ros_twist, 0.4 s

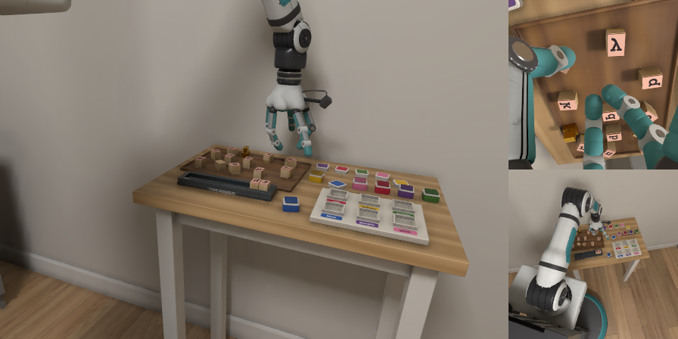R 666 -5 80, 0 -1 -100, -76 65 0, 32, tips 0 -39 147, 112 -36 129, 10 13 147, -9 13 147, -112 -36 129. Base. Camera 18 -550 328, 66 66 -36, 72 -69 4

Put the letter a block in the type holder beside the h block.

twist: {linear: {x: 0.060, y: 0.023, z: -0.040}, angular: {x: 0.01, y: -0.01, z: 0.83}}
gripper: {position: 0.032}
thumb: {thumb_x: 0.000, thumb_y: 0.000, thumb_z: 0.000}
index: {index_x: 0.000, index_y: 0.000, index_z: 0.000}
middle: {middle_x: 0.000, middle_y: 0.000, middle_z: 0.000}
ring: {ring_x: 0.000, ring_y: 0.000, ring_z: 0.000}
little: {little_x: 0.000, little_y: 0.000, little_z: 0.000}
cmd_vel: {linear: {x: 0.000, y: 0.000}, angular: {z: 0.000}}
